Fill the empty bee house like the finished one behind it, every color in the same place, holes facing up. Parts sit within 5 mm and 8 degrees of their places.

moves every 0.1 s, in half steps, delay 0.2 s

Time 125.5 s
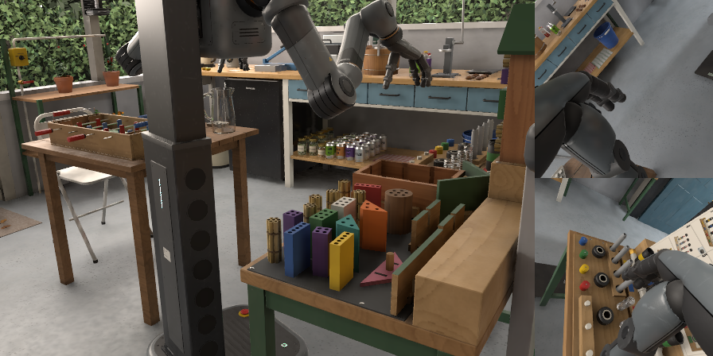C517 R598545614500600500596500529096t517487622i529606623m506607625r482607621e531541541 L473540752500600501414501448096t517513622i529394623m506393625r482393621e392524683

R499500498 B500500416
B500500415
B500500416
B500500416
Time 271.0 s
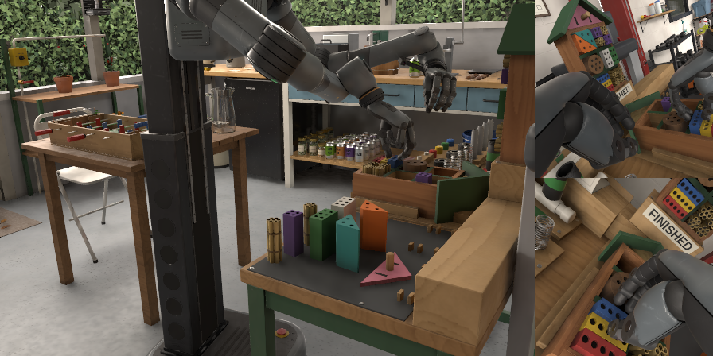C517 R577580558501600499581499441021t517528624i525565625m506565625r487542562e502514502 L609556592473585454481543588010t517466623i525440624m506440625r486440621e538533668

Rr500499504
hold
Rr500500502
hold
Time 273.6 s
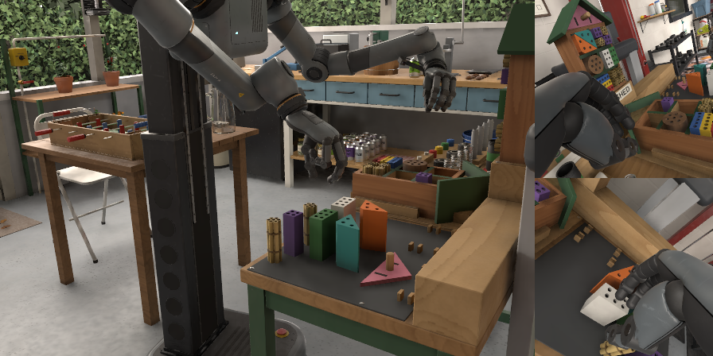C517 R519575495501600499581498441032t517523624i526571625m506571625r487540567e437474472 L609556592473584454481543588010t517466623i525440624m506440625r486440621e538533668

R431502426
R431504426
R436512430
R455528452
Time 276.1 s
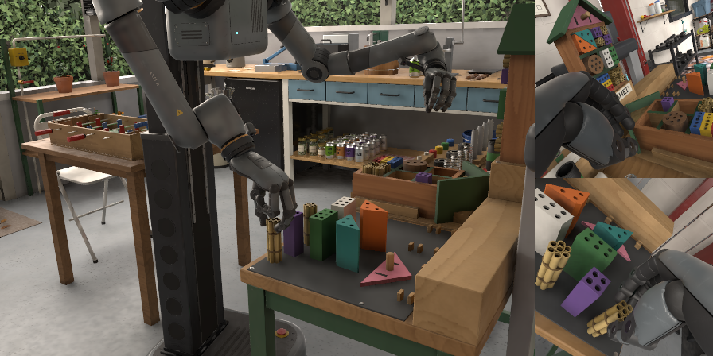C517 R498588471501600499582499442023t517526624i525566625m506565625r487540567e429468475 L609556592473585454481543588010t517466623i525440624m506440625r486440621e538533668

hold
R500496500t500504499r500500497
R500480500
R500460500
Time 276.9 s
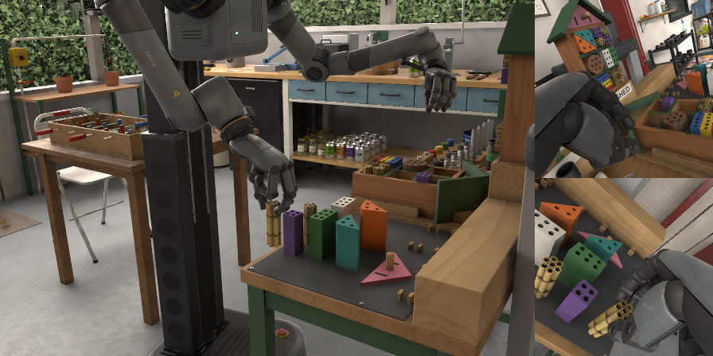C517 R498572472501600499581499442023t517527623i525567625m506566624r487540562e425456479 L609556592473585454481543588010t517466623i525440624m506440625r486440621e538533668

R558444535502502499500
R577472548
R583490553500500500500 L502500499
R585496555
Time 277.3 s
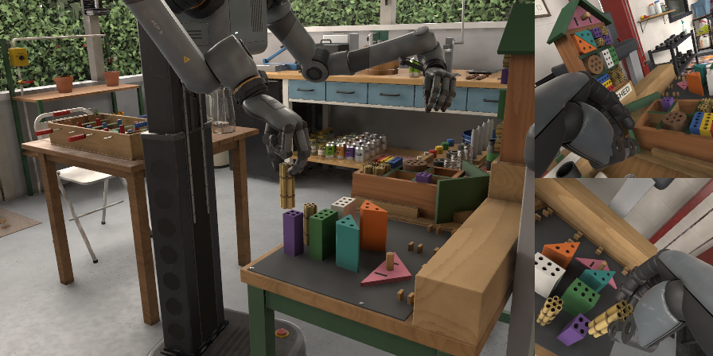C517 R510562479501600500581499441022t517527623i525567625m506566624r487541562e426452480 L609556592474584454481543588010t517466623i525440624m506440625r486440621e538533668

R585496555e550578463
R583496556
R585494555
R586496556500502500500 L500500500
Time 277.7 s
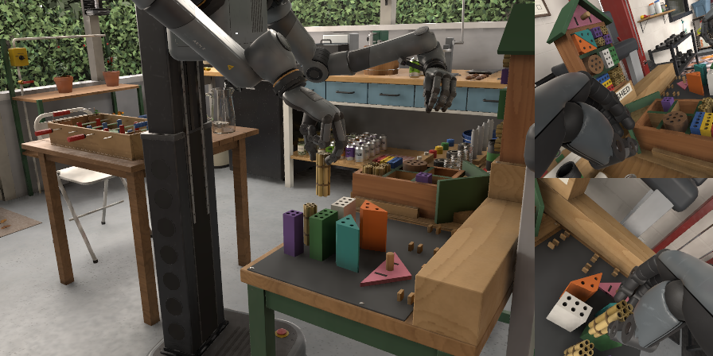C517 R528561491501600499581499441022t517527623i525567625m506566624r487541562e436468473 L609556592474585454481543588010t517466623i525440624m506440625r486440621e538534668

R587496555
R586496553
R585496555499502498500e595554505
R586496556
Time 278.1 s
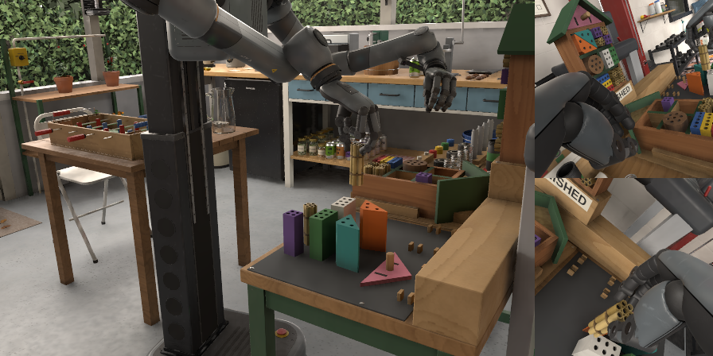C517 R547560503501600500580499441022t517527623i525567625m506566624r487541562e454484470 L609556592474585454481543588010t517466623i525440624m506440625r486440621e538534668

R586496556
R585498555500500500500
R585496555e592528534
R585494555e591520540
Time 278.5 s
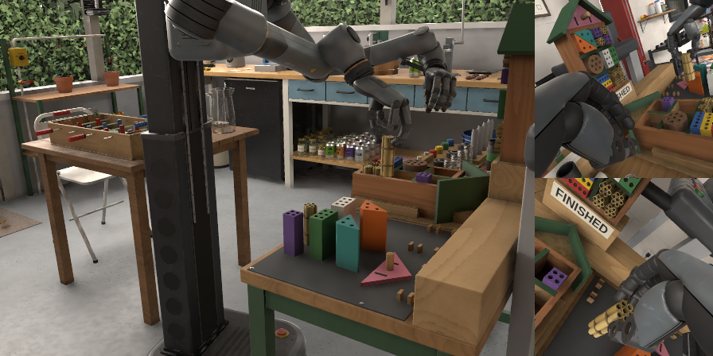C517 R568560517501600499580499440022t517527623i525567625m506566624r487541562e475494474 L609556592474585454481543588010t517466623i525440624m506440625r486440621e538533668

R585496555499502498500e586520546
R581498552e579518551
R565506542e562510544
R543514528e539512533
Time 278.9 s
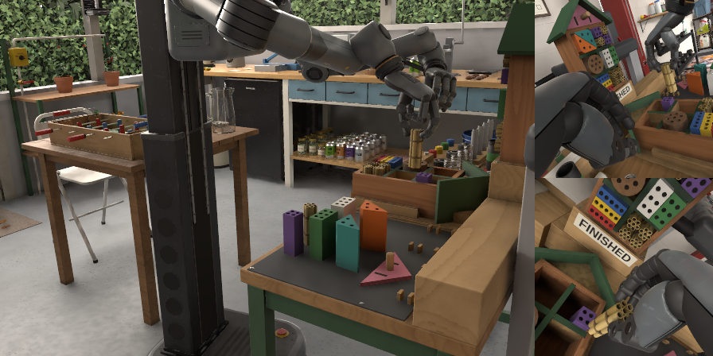C517 R584559527501600499579499439022t517527623i525567625m506566624r487541562e494498485 L609556592474585454481543588010t517466623i525440624m506440625r486440621e538533668

R521512515
hold
R499500498
hold
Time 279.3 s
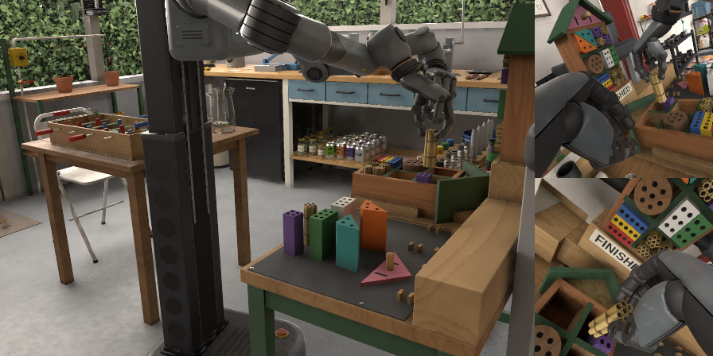C517 R590561531501600499579499439022t517527623i525567625m506566624r487541562e500500489 L609556592473585454481543588010t517466623i525440624m506440625r486440621e538533668

hold
R499508498503498498500
R498516497505498496500
R498518497
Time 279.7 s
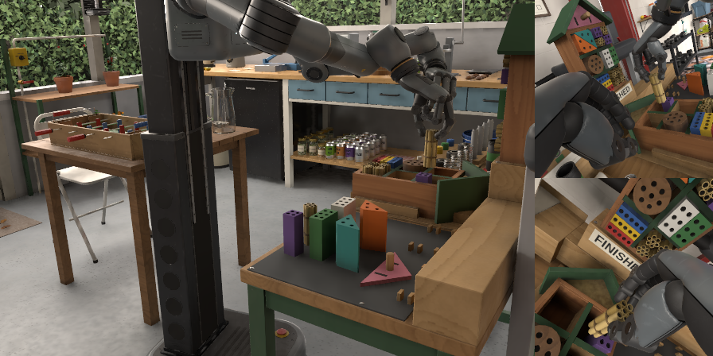C517 R590562531502600500580498440022t517527623i525567625m506566624r487541562e499501489 L609556592473584454481543588010t517466623i525440624m506440625r486440621e538533668

R499516498
R500516500
R500516500 L500500503
R499514498
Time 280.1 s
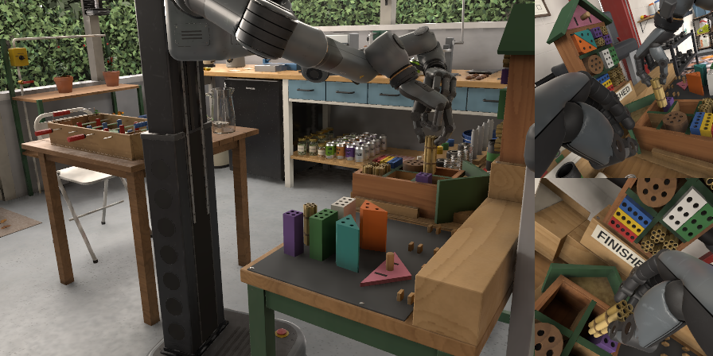C517 R590566531503600501580498440022t517527623i525567625m506566624r487541562e498502489 L609556592473585454481543588010t517466623i525440624m506440625r486440621e538533668

R499512498
R500512500
R499512498 L500500497
R499508498
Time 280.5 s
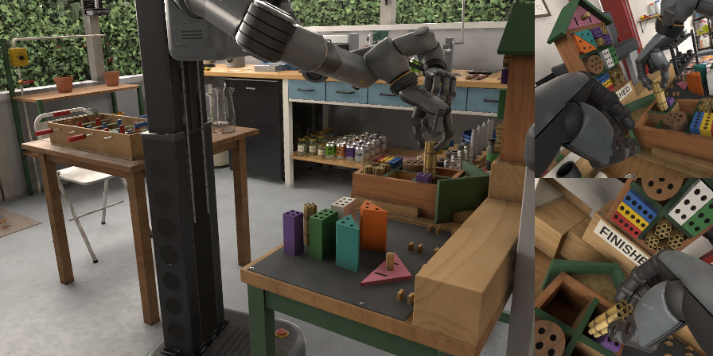C517 R590569531503600501580498440022t517527623i525567625m506566624r487541562e498504490 L609556592473585454481543588010t517466623i525440624m506440625r486440621e538533668

L500500500
hold
hold
R498520501
R498540501
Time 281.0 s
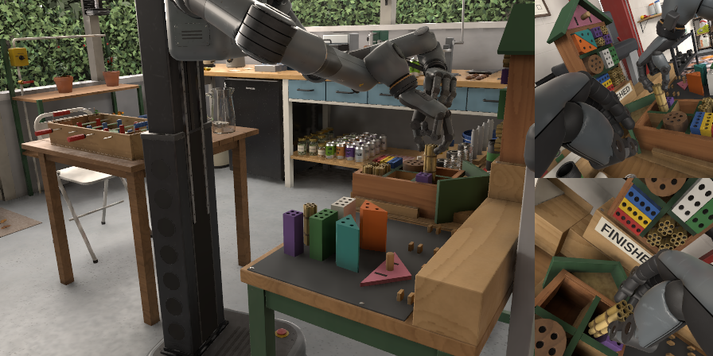C517 R590570530503600501580498440022t517527623i525567625m506566624r487541562e497504490 L609556592473585454481543588010t517466623i525440624m506440625r486440621e538533668

R500554503e501518512
R501554502502498499500e504516512
R498544501
R498528501
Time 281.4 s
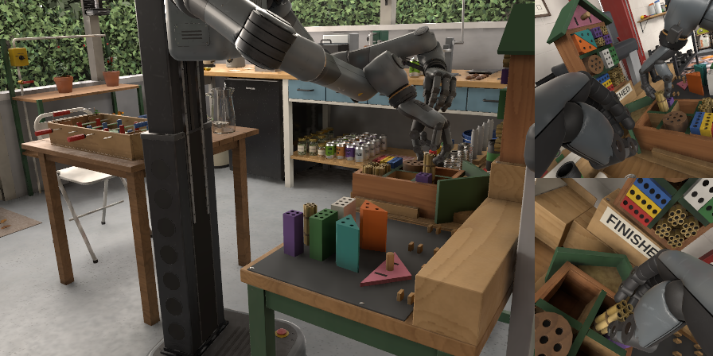C517 R590580531503600501580499440022t517527623i525567625m506566624r487541562e498508492 L609556592473585454481543588010t517466623i525440624m506440625r486440621e538533668

R498514501
hold
hold
hold
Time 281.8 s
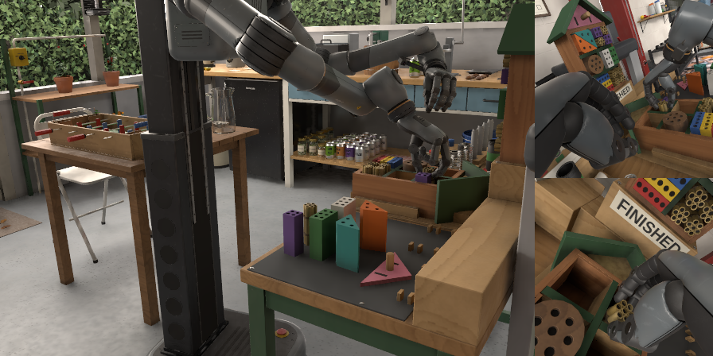C517 R589584531503600502580499441022t517527623i525567625m506566624r487541562e497510493 L609556592473585454481543588010t517466623i525440624m506440625r486440621e538533668

Rt500502500i500499500m500499500
Rt500501500i500499500m500499500
Rt500499500i500501500m500501500
Rt500498500i500502500m500502500
Rt500498500i500503500m500503500
Rt500497500i500503500m500503500
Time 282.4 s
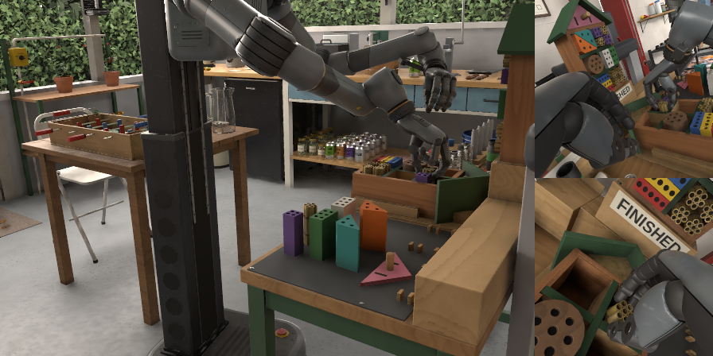C517 R589584531503600502580499441025t516526624i525567625m506567625r487541562e497510493 L609556592473585454481543588010t517466623i525440624m506440625r486440621e538533668

Rm500503500r500499502
Rr500499503
Rr500499504
hold
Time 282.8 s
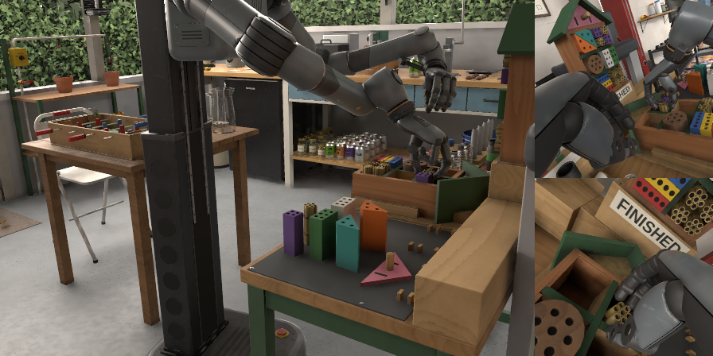C517 R589584531503600502580499441031t516523624i526570625m506570625r487541563e497510493 L609556592473585454481543588010t517466623i525440624m506440625r486440621e538533668

Rr500500502
R500496500
R496480498
R490456493500498500500
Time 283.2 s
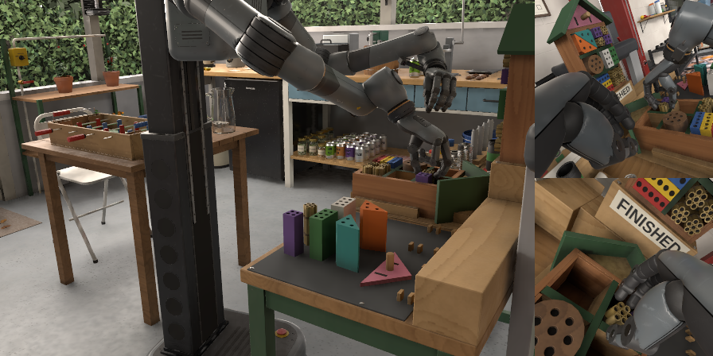C517 R589584531503600502580499441032t516523624i526571625m506571625r487540566e497510493 L609556592473585454481543588010t517466623i525440624m506440625r486440621e538534668

R467452482500488500500
R438470466498476501500
R424488457498466501500e421460436
R425498458500462500500e420456445
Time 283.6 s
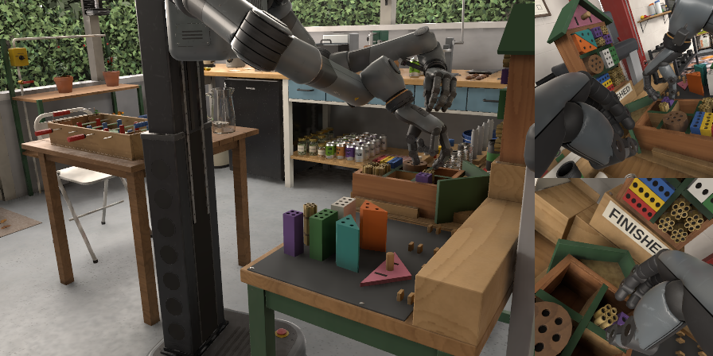C517 R585576528503600501584498446032t516523624i526571625m506571625r487540566e490505485 L609556593473584453481543588010t517466623i525440624m506440625r486440621e538533668

R433500462500462500500e422458455
R439502468500464500500e430460465
R443500470500464500500
R446500470500462500500
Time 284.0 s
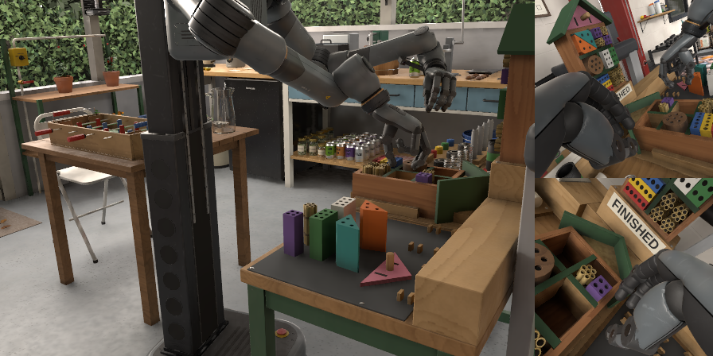C517 R567575518503600501597498474032t516523624i526571625m506571625r487540566e473496474 L609556592473584454481543588010t517466623i525440624m506440625r486440621e538533668

R449500471500462500500
R449500471500464500500
R449500471500464500500
R448500469498464501500
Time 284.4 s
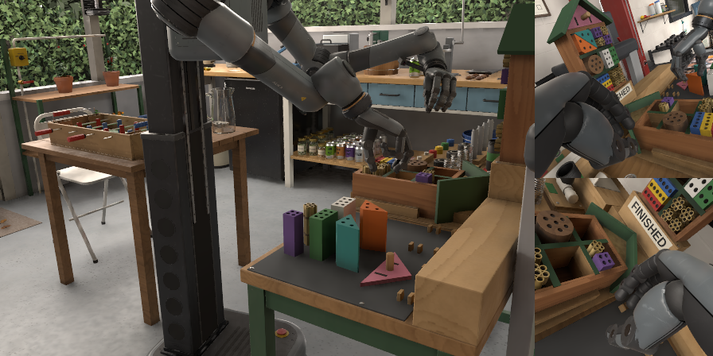C517 R557575513503600501600497499032t516523624i526571625m506571625r487540566e461487470 L609556592473584454481543588010t517466623i525440624m506440625r486440621e538533668

R449500471498462501500
R447500472501462502500
R446500470501464502500
R446502470498464501500
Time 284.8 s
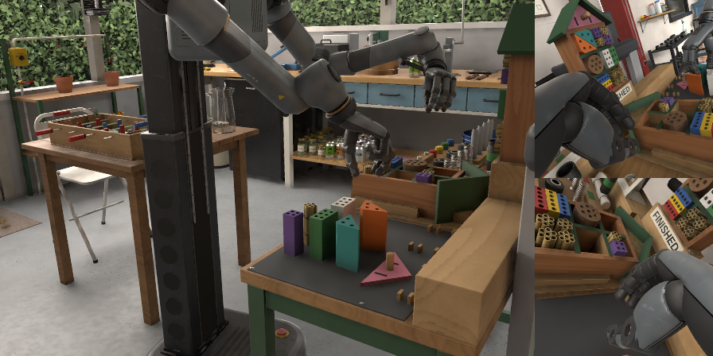C517 R544575505502600501595498531032t516523624i526571625m506571625r487540566e453476469 L609556592473584454481543588010t517466623i525440624m506440625r486440621e538533668

R449502471498466501500
R453500473498472501500
R459498471498474501500e523450508
R449500468498472501500e499474506
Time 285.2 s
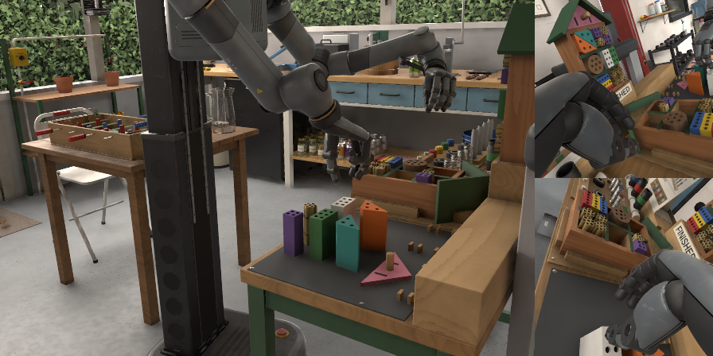C517 R534575500502600501586498551032t516523624i526571625m506571625r487540566e455462471 L609556592474585454481543588010t517466623i525440624m506440625r486440621e538533668

R427506462500466503500e472492503
R426522463500472503500e470514500
R448542473500484503500e486530495
R476540488500492503500e501530494
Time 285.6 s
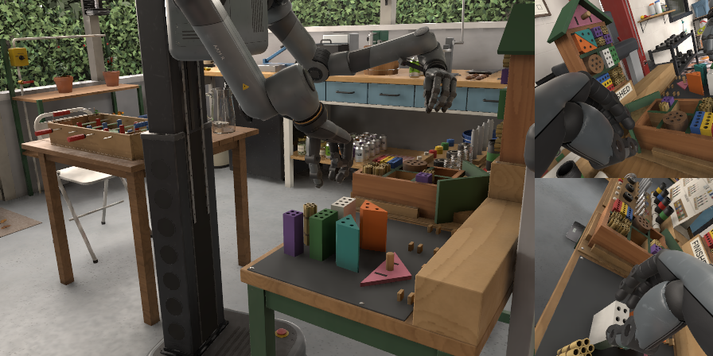C517 R520577491501600500571499570032t516523624i526571625m506571625r487540566e451460471 L609556592473584454481543588010t517466623i525440624m506440625r486440621e538533668

R495520496
hold
hold
L498498501
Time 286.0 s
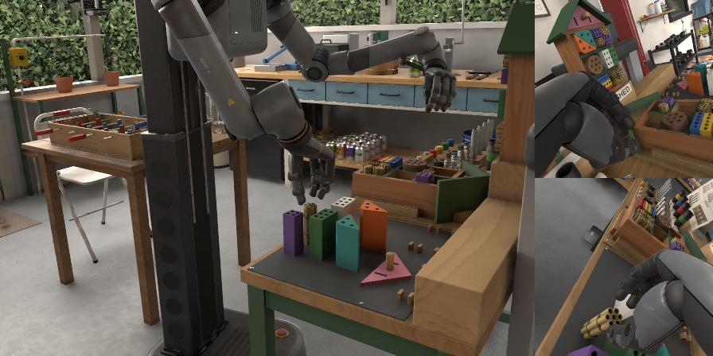C517 R517582489500600500569500573032t516523624i526571625m506571625r487540566e451464471 L609556592473585454481543588010t517466623i525440624m506440625r486440621e538533668

hold
hold
R499500498
hold
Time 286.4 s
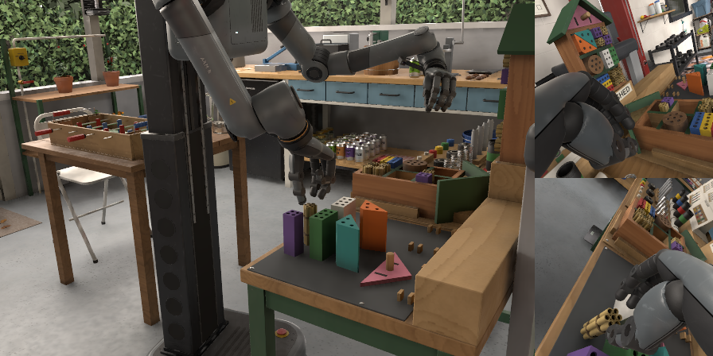C517 R517582489500600500569500573032t516523624i526571625m506571625r487540566e451464471 L609556592474585454481543588010t517466623i525440624m506440625r486440621e538533668

hold
hold
Re490506500
R501500502e484514499
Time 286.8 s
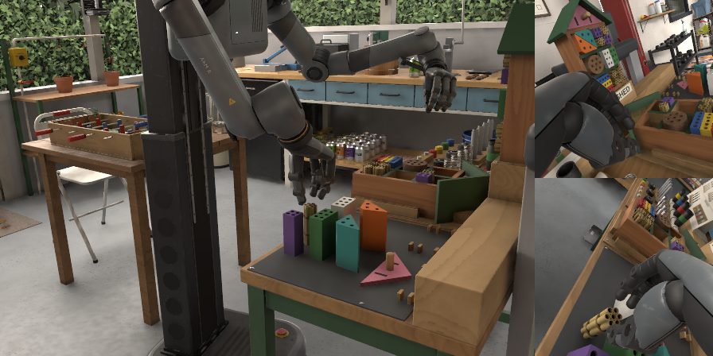C517 R517582489500600500569500573032t516523624i526571625m506571625r487540566e451464471 L609556592473585454481543588010t517466623i525440624m506440625r486440621e538533668

Re480516500
Re480520500
Re476520501
Re478520501
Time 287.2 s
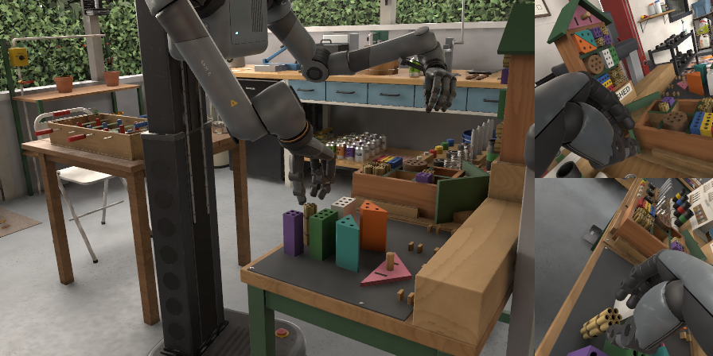C517 R517582489500600500569500573032t516523624i526571625m506571625r487540566e447467471 L609556592473585454481543588010t517466623i525440624m506440625r486440621e538533668

Re481522501
R500500500502500499500e481518501
Re481518501
Re484520502
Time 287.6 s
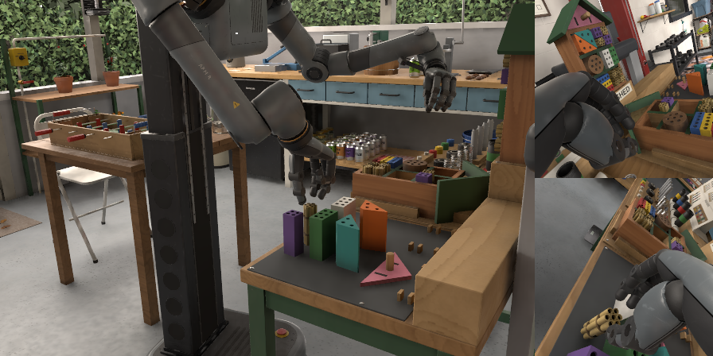C517 R517582489500600500569500573032t516523624i526571625m506571625r487540566e442471471 L609556592473585454481543588010t517466623i525440624m506440625r486440621e538533668

Re484518502
Re480522503
Re480524503
Re479524505 Le500502500
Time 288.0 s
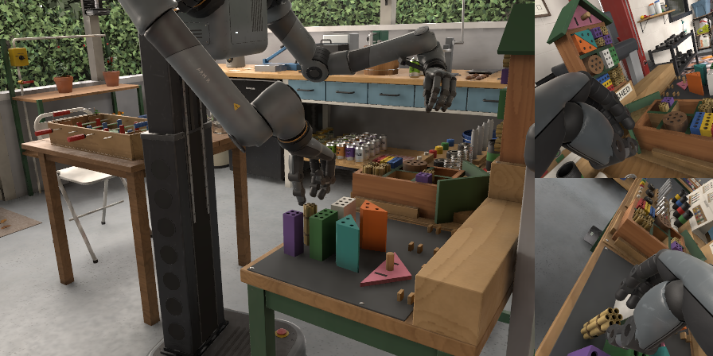C517 R517582489500600500569499573032t516523624i526571625m506571625r487540566e438476471 L609556592473585454481543588010t517466623i525440624m506440625r486440621e538533668

Re482526506
Re480526507
Re479532508
Re477534509
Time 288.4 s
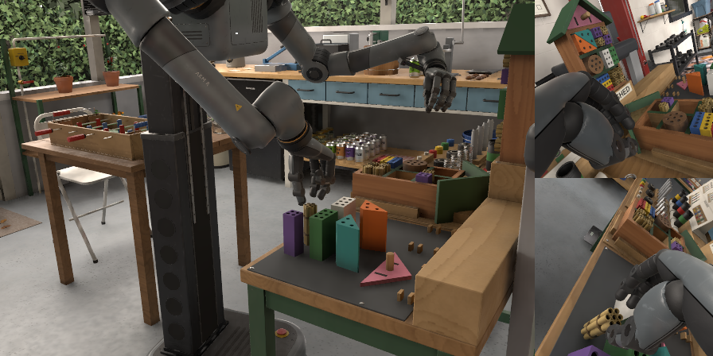C517 R517582489500600500569499573032t516523624i526571625m506571625r487540566e434481472 L609556592473585454481543588010t517466623i525440624m506440625r486440621e538533668

Re480536510
Re475538513
Re475542516
Re479548518
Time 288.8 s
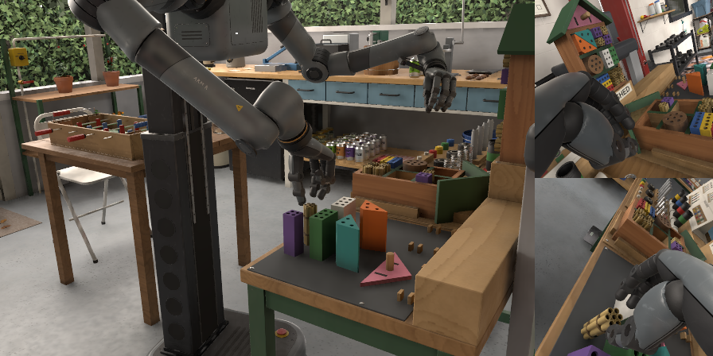C517 R517582489500600500569499573032t516523624i526571625m506571625r487540566e429489475 L609556592473585454481543588010t517466623i525440624m506440625r486440621e538534668

Re477552522
Re481546521
hold
hold
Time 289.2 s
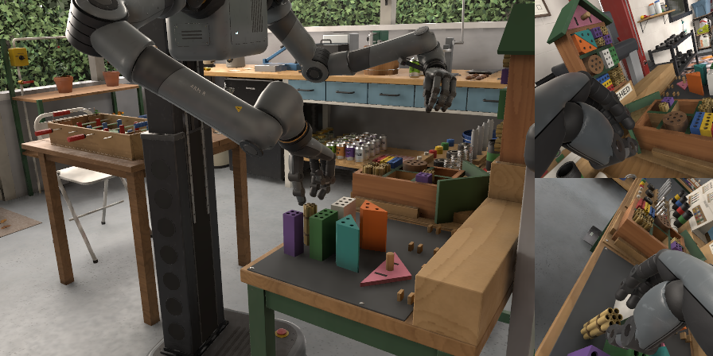C517 R517582489501600501569499573032t516523624i526571625m506571625r487540566e424500479 L609556592473585454481543588010t517466623i525440624m506440625r486440621e538533668

hold
R501514502
R501526502500498500500
R501530502
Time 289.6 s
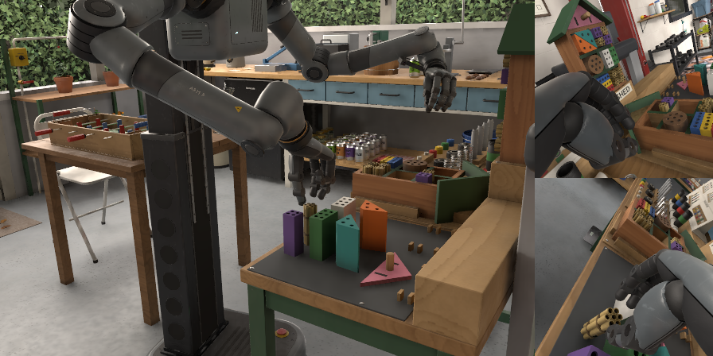C517 R517584490500600501569499573032t516523624i526571625m506571625r487540566e424501480 L609556592473585454481543588010t517466623i525440624m506440625r486440621e538533668

R501524502
R498514501
R500504500
hold
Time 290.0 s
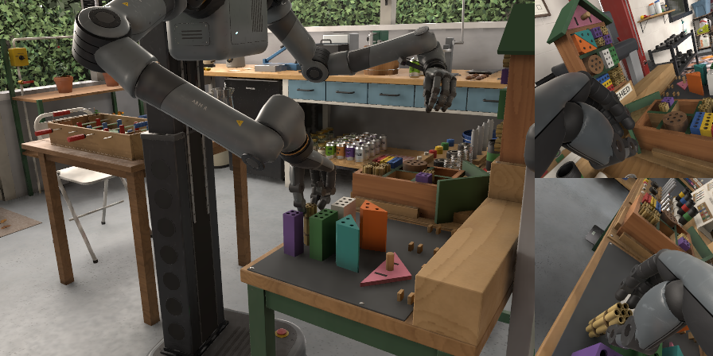C517 R517588490500600500568499573032t516523624i526571625m506571625r487540566e425504480 L609556592473585454481543588010t517466623i525440624m506440625r486440621e538533668

hold
Rt500503500i500497500m500497500
Rt500506500i499495500m500495500
Ri499495500m500495500
Rt500505500i499494500m500494500
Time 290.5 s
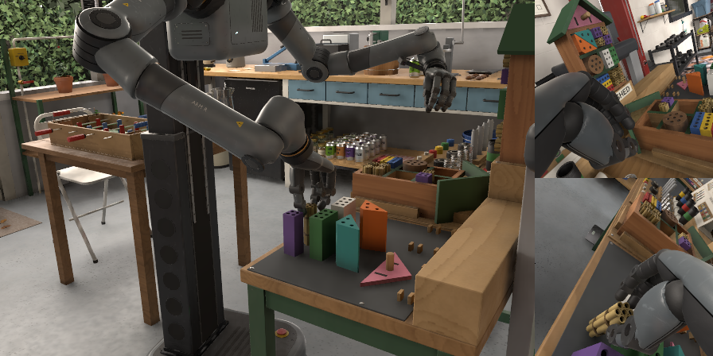C517 R517589490500600500568499573026t516526624i525568625m506568625r487540566e425504480 L609556592473585454481543588010t517466623i525440624m506440625r486440621e538533668

Rt501500500i500499500m500497500
Rt501505499i500498499m500498499r500500499
Rm500499499r500500497
Rt500507498i500497499m500498499
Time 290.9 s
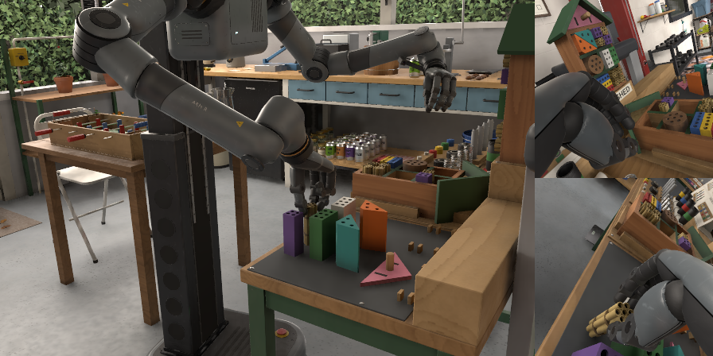C517 R517588490500600500568499573023t517526624i525566625m506565625r487540566e425504480 L609556592473585454481543588010t517466623i525440624m506440625r486440621e538533668

Rr500500497
Rt500506499r500501498e507482490
Re516460478
R500500500e524454475
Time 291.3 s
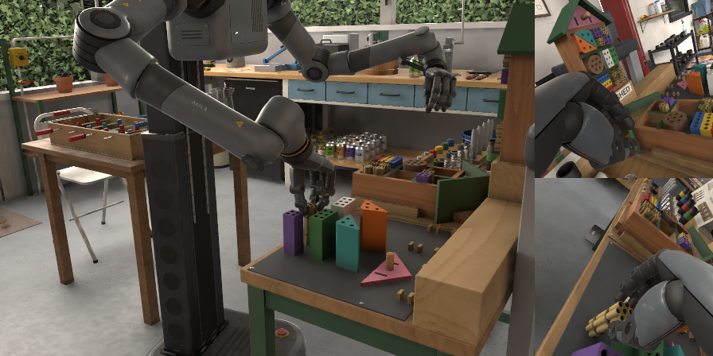C517 R517589490500600500568499573022t516527624i525566625m506566625r487541562e426503480 L609556592473585454481543588010t517466623i525440624m506440625r486440621e538533668

Re523454478
Re521456482
Re525460484
Re527462485
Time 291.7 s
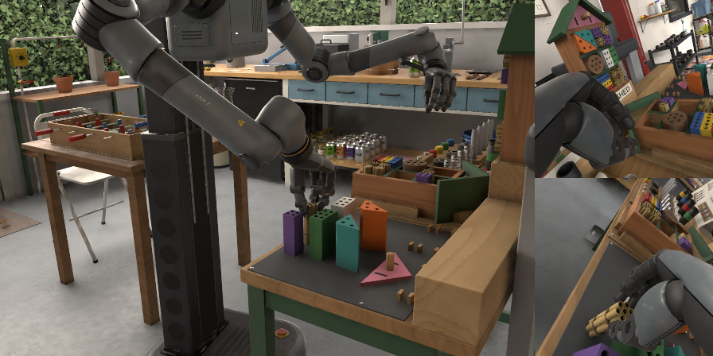C517 R517589490500600500568500573022t516527624i525566625m506566625r487541562e431493475 L609556592473585454481543588010t517466623i525440624m506440625r486440621e538534668

Re522470489
Re518472491
Re521474492
Re520472493
